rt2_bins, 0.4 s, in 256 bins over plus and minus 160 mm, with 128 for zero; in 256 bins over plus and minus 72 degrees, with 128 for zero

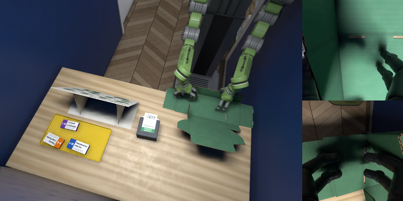R 518 -142 20, 2 26 -97, 2 97 26, 41, tips 18 -29 131, 18 28 130, -18 29 131, -18 -29 131. L 496 85 17, -1 -5 -100, 100 -2 0, 111, tips 18 63 147, 18 -64 146, -18 -63 146, -18 63 146. Base. Camera 1112 -249 1101, -42 -9 -90, -24 97 2

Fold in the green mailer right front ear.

0 107 162 127 134 129 128 169 128 128 128 128 129 129 128 128 128 128 128 128 128 128 128 128 128 128 60 128 128 127 128 129 128 128 128 128 128 128 128 128 128 128
